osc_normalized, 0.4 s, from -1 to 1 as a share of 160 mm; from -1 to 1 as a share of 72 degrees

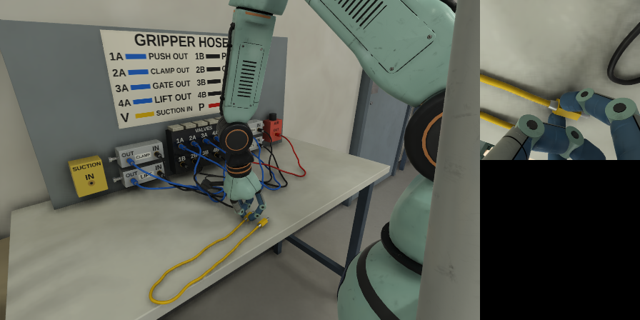R 359 32 14, 6 -19 -98, 26 -94 20, 19, tips 0 28 100, 11 3 142, -13 3 142. Base. Camera -83 405 413, 72 -58 -37, -63 -78 -1

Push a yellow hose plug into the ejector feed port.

[0.000, 0.000, 0.043, 0.000, 0.000, 0.000, 0.94, 0.000, 0.000, 0.000, 0.000, 0.000, 0.000, 0.000, 0.000, 0.000, 0.000, 0.000, 0.000]
